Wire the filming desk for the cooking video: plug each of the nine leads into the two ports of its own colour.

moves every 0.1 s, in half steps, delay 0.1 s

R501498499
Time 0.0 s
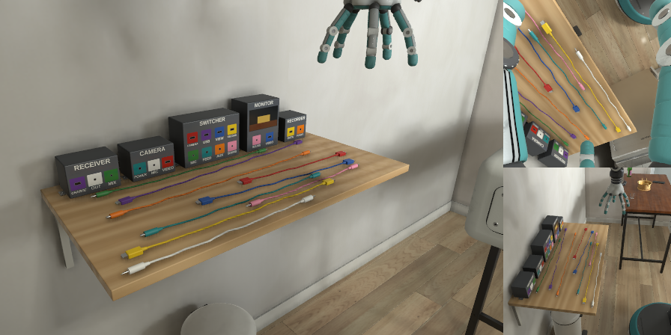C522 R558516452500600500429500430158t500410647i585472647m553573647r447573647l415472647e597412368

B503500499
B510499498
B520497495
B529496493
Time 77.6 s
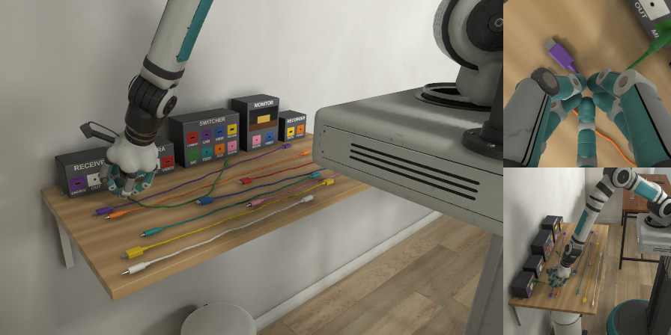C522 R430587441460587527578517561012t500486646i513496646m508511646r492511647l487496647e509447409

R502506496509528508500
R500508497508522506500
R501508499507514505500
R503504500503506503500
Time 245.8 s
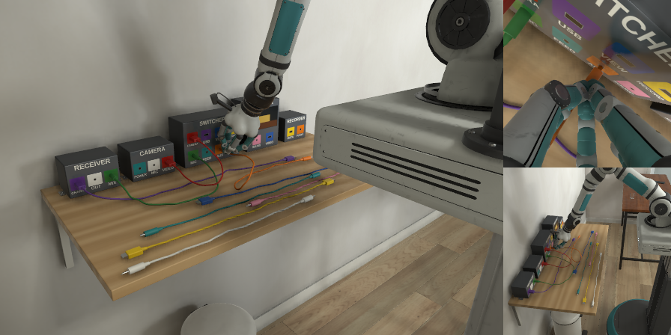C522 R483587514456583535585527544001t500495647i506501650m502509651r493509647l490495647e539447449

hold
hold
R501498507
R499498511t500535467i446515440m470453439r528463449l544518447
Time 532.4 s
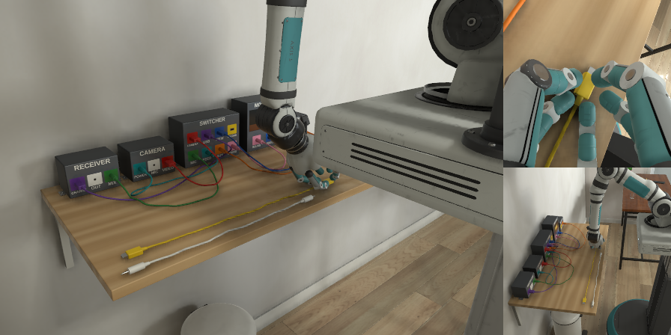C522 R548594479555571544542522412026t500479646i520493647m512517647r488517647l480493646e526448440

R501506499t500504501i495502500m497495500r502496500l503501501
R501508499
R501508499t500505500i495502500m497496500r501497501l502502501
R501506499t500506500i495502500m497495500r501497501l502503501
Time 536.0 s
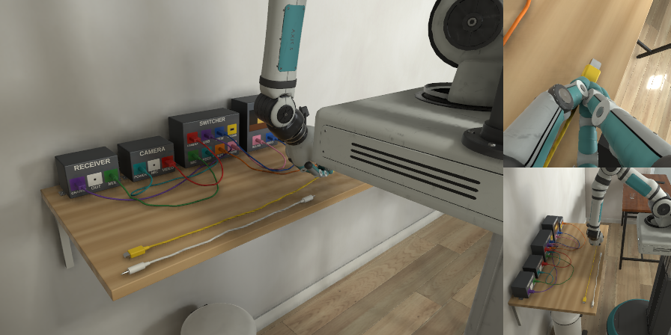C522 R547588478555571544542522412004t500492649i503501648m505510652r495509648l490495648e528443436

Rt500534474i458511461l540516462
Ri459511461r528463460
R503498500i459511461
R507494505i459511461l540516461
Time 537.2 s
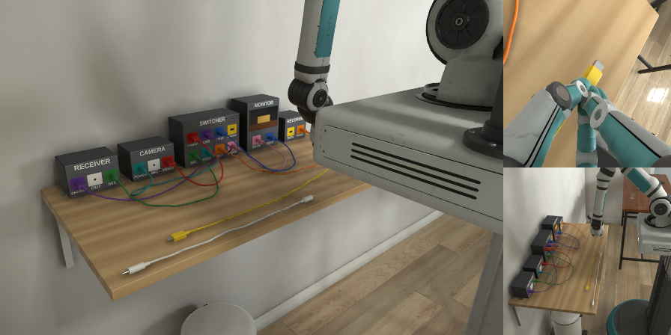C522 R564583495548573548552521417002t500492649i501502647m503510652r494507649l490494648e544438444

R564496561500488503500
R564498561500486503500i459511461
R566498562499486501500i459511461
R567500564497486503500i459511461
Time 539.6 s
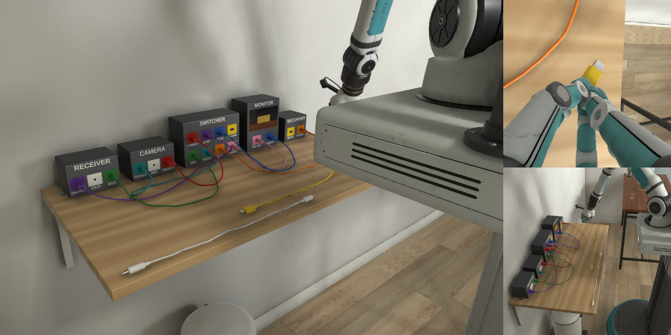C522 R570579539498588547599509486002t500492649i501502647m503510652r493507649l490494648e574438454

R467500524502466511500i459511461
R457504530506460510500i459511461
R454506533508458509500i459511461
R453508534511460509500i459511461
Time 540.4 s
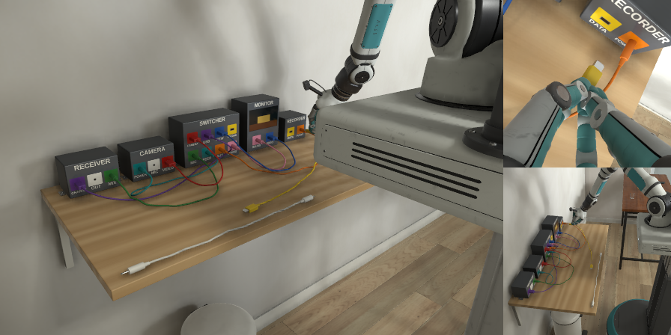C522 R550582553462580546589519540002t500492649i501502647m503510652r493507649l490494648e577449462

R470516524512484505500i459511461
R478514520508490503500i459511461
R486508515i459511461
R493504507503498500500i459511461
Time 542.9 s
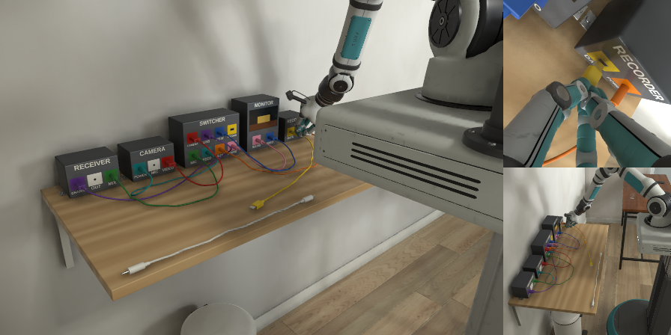C522 R541587560465577553584502554002t500492649i501502647m503510652r493507649l490494648e570456466

Ri459511461
Ri459511461
Ri459511461
R500498500500500503500i459511461
R501498501500498506500i459511461
R504498502498498507500i459511461
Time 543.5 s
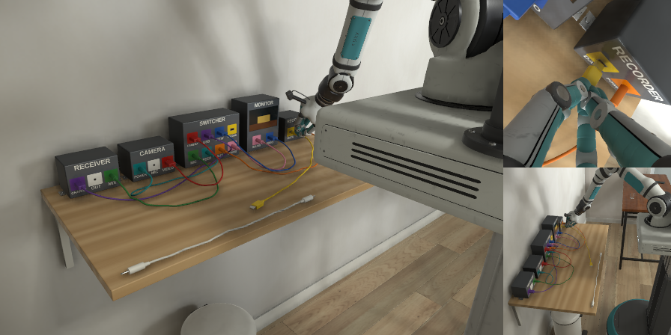C522 R541587560464577552584503554002t500492649i501502647m503510652r493507649l490494648e570456466

R504498502498498507500i459511461
R503500500498498507500i459511461
Ri459511461
Ri459511461
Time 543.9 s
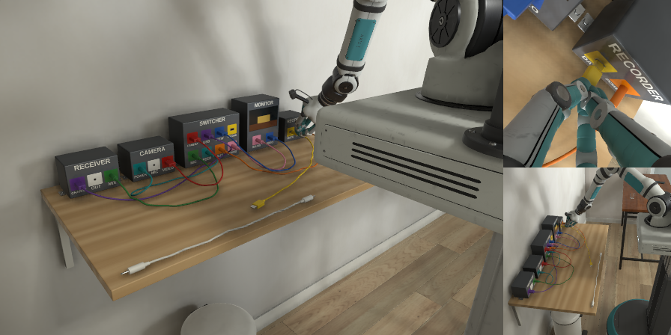C522 R541587561459576551583508555002t500492649i501502647m503510652r493507649l490494648e572458467

Ri459511461
Ri459511461
Ri459511461
R500496497501500499500i459511461
R497496497502504493500i459511461
R496496496502506490500i459511461
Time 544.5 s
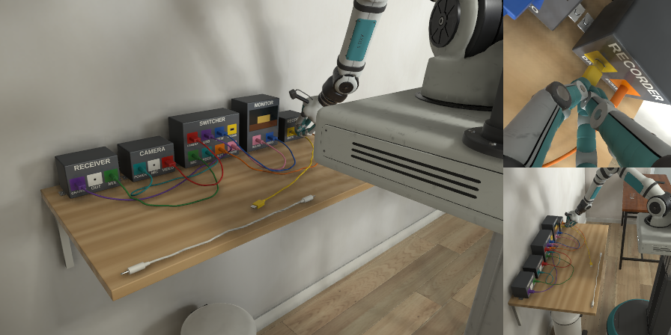C522 R541587561459576551583507555002t500492649i501502647m503510652r493507649l490494648e572458467

Ri459511461
Ri459511461
R500498500i460511461
R497498503
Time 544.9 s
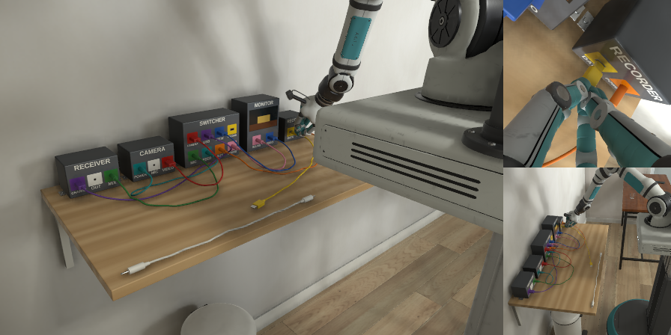C522 R541587560464577553585503553003t500492649i500502647m503510651r493508650l490494648e570457466

R494498505
R491496508i459511461
hold
hold
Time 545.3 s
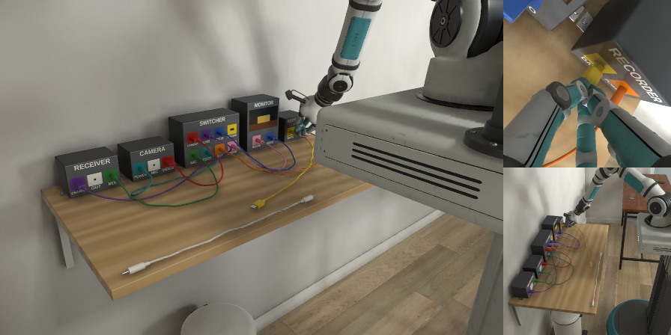C522 R541587561464578552585503553003t500492649i501502648m503510651r493507650l490494648e570457467

R493494507
R491494508t500541463i451514443m467448436r533457442l547519445
R491494511t500543460i450515438m466447431r534456437l548520440
R489494512t500543459i450515437m466447430r534456436l548520439
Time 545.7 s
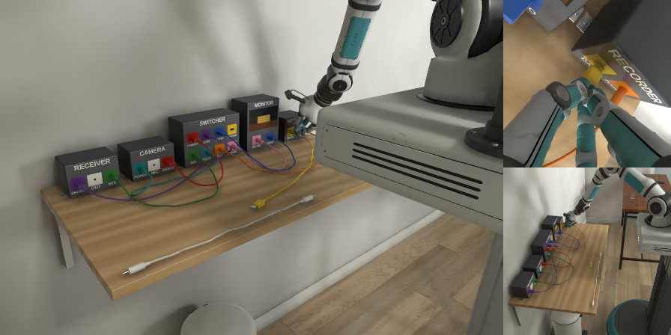C522 R540587561465578552585503553002t500493649i501502648m502510651r493507650l490494648e570457467

Rm466447429r534456435
Ri450514437
Rm467447429
hold
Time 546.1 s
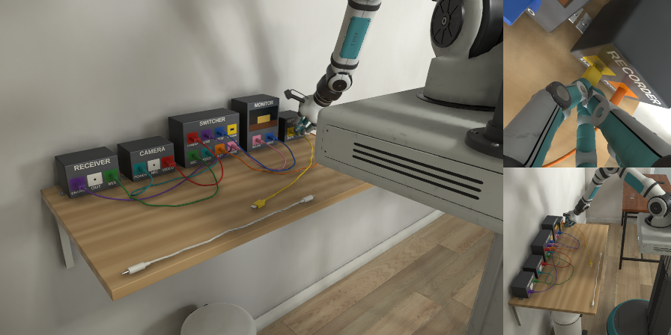C522 R540586561465578552585503553003t500493648i500502647m502510651r492507650l491494648e570458467

Ri451513438m470446430l547519440
Rl547518440
Rt500539463i454510442m475444433r538459436l547517442
Rt500538463i457508445m480442433r541460435l547518441
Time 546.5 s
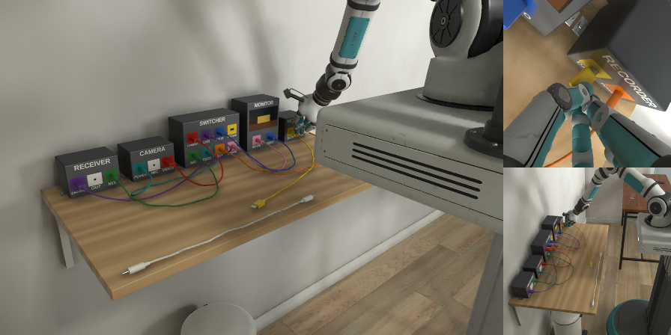C522 R539586563465578552585503553008t500497646i494508643m489515649r486503650l492495647e569458467

Rt500533466i466509453m487445439
Rt500528474i472508464m490447451r546468447l544518451
Rt500501499i502498501m508472492r523499493l507514493
Rt500488507i520493512m519489504r513512505l493508504
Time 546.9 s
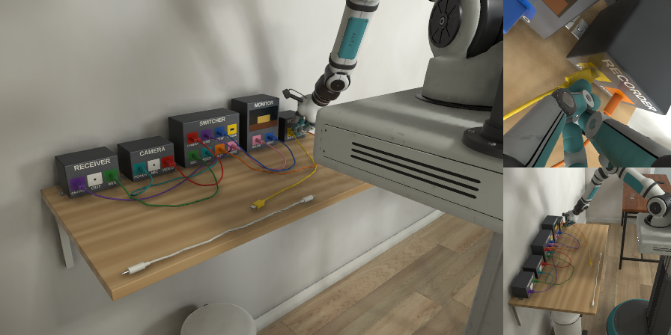C522 R539586563464577552585503553018t500509639i484507637m480513644r484489644l502491643e569458467

Rt500488507i521492512m518489504r513512505l493508504
Rt500493504i517494510m514484500r516507502l499511500
Rt500494503i519494510m507486498r515509501l499512499
Rt500495502i519493510m501490497r514508501l499512499
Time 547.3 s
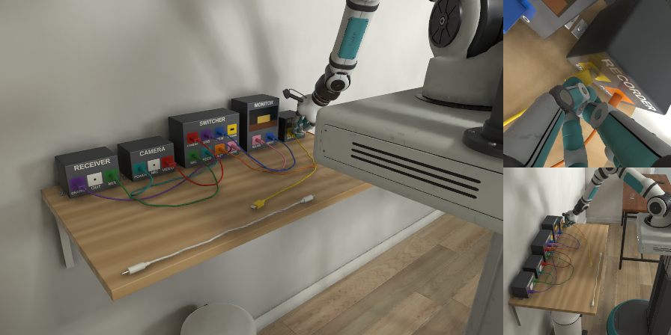C522 R539586563464577552585503553006t500501644i487506638m497512650r481493648l496486648e569458467

Ri519493510r513508501l500512499
Rt500496502i518494510
Rt500501500i512496507m495486493r516502498l505514496
Rr516501498l506514495
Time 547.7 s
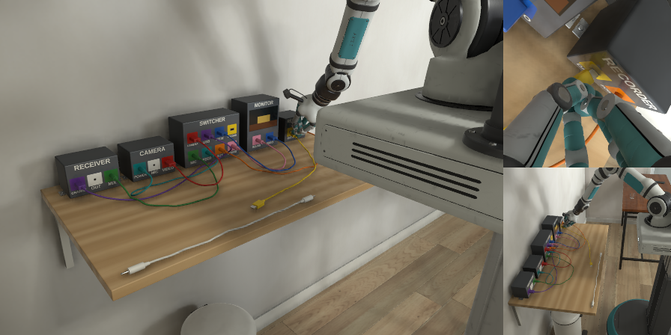C522 R539586563464577552585503553005t500498645i490506637m500510651r481496649l493486649e569458467

Ri512496507r515501498
hold
Ri513496508
Rm495487494
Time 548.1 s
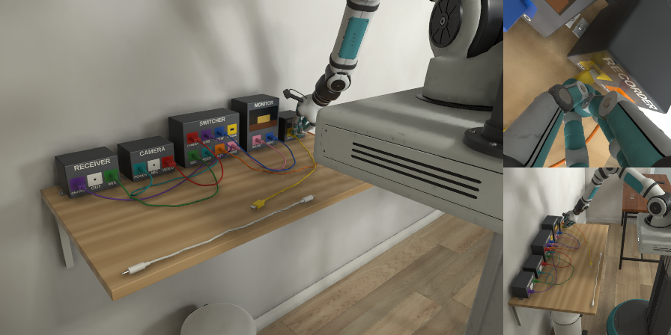C522 R539586563464577552585503553004t500499645i490506636m499510650r481496649l493487649e569458467

Rr514500498
Ri513496508
Rm494487493
Rt500500499
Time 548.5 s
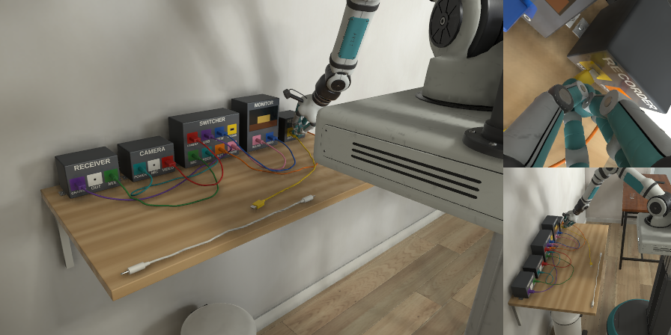C522 R539586563464577552585503553004t500499645i491506635m500510651r481497650l493487649e569458467

Ri513496508r513500498
hold
Rm495488494r513501498
Rt500499500m495489494
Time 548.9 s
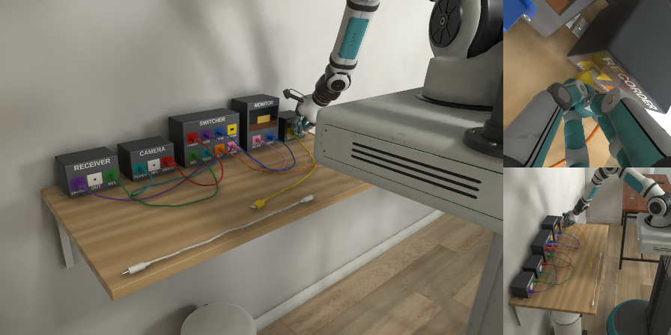C522 R539586563464577552585503553004t500499644i491506634m499509650r481496649l493487649e569458467

hold
hold
Rt500496501i516495511m497493497r511504500l504513497
hold
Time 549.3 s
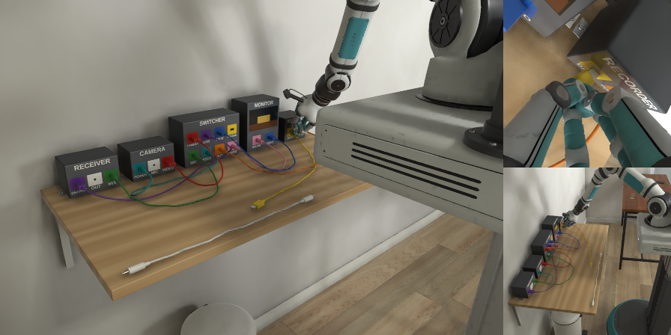C522 R539586563464577552585503553004t500498644i492506634m500509650r482495649l493486649e569458467

Rt500499501i512497509m494489495r512502499l506514496
Rt500498501i515496510m496491496l505514496
hold
Rm496492496r511503500
hold
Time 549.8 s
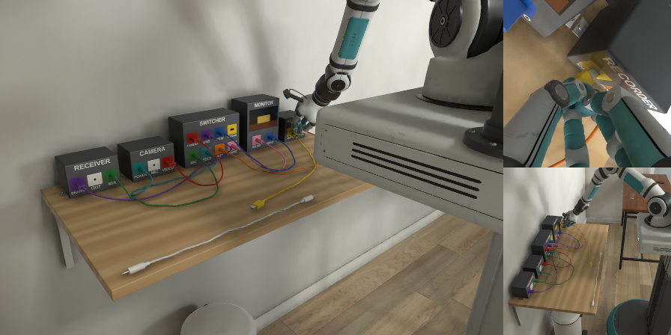C522 R539586563464577552585503553005t500497644i492505634m501509651r482495649l493486649e569458467

Rm495491496r512503500
Rt500499500i514497510m495490495r512502499l506514495
Rt500501500i512498508m494489494
Rm493490494r509498498l508509495
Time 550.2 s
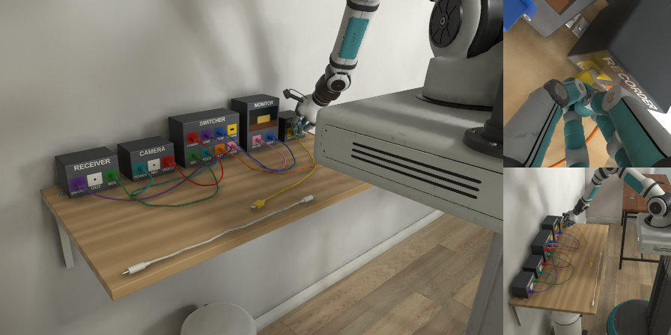C522 R539586562464577552585503553005t500497644i492505634m500509651r481496649l493486649e569458467

R501494499t500498501m495493496r507500498l506508496
R503490495t500496502i518495511m497496497r510504500l504512498
R505490490t500491501i524493510m501501496r506509501l499511498
R506490489t500488501i527492510m503504496r503513501l495510498
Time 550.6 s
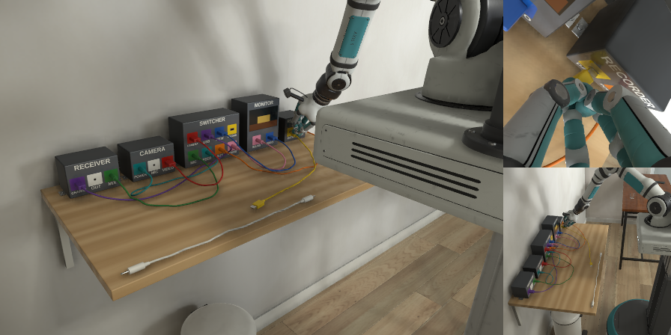C522 R539585562464577552585503553004t500497644i493505634m500510650r483496649l493485649e570457466

R503494492501506507500t500484502i529491510m505507497r499514501l493509498
R502498493502514514500t500486501i527492509m506508498r494512500l493506497
R502504493503516519500t500490501i514495504m507506500r494509500l494501499
R502504493503516519500t500495500i505497502m506503500r498506499l495500500
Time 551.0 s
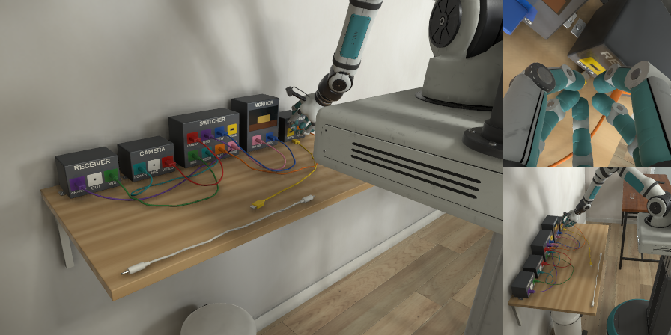C522 R540585561462574555588509548022t500480645i522496643m506516647r483510650l485494647e570456466

R502506490503516519500t500499500r501504499l497500500
R501504492503516519500i498499502m502500500r503503499
R501506492503516519500t500500501m502500500r503502499
R502506490503516519500t500500501i498500501
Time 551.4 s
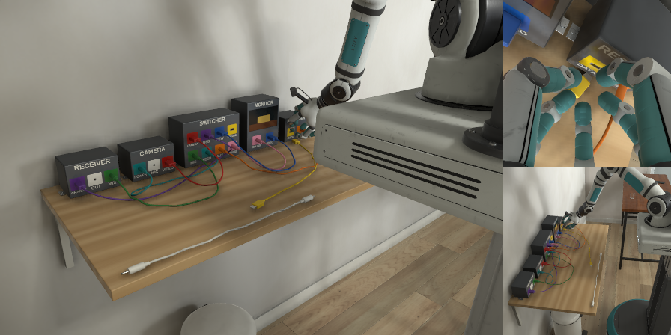C522 R540586560459568562591521537028t500478645i524494646m510518647r484516649l481494647e571457467

R502506490503516519500i498500500r502501499
R501504492503516519500t500501500i498500500
R500504494503516519500
R499502496502516517500m500499500
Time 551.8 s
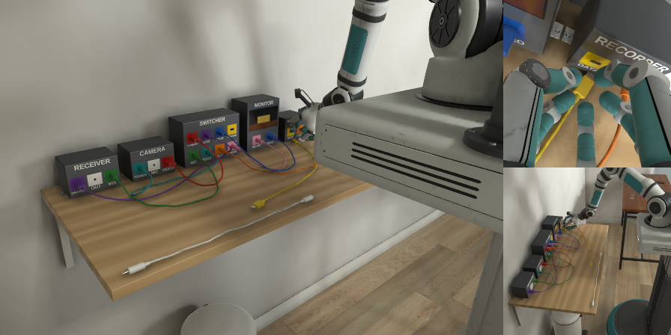C522 R540587559458561568591533526027t500478646i522494646m512518647r486517648l481494647e571459468

R499500496501510513500i499500500r501500499
hold
Rm501500500
hold
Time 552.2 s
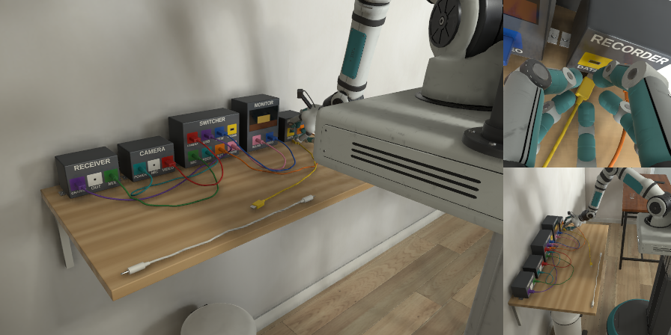C522 R540588558458557570589540521026t500479646i521494646m512517647r487516647l481494647e571461468

R501498499500500497500
R500502500498500491500
R498504504492500485500i499499501
R497508508490502480500
R498514510487502474500i499500500
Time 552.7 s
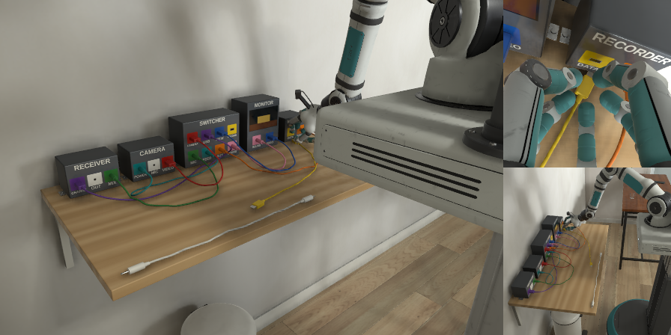C522 R540589559462561569592535520026t500479646i521494646m513517647r487516647l481494647e570460468

R497516508490500480500
R498516504495500488500
R500516500
R500512500i499500500m499499500r501499500l502501500
